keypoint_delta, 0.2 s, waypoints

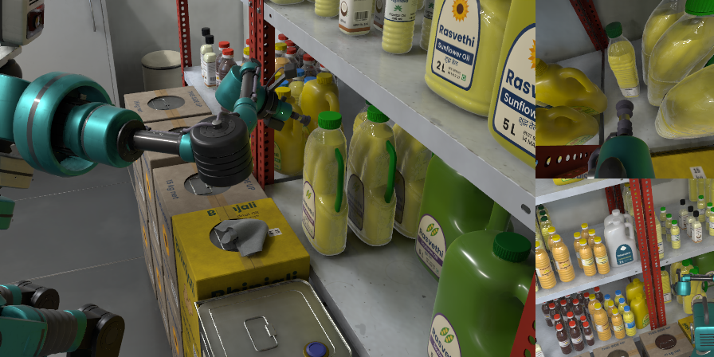R 87 541 1174, 83 48 29, 33 0 -95, 40. Camera 1442, 0 51 86, 100 0 0

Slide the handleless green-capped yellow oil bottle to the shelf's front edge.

R547504514501500499501500499
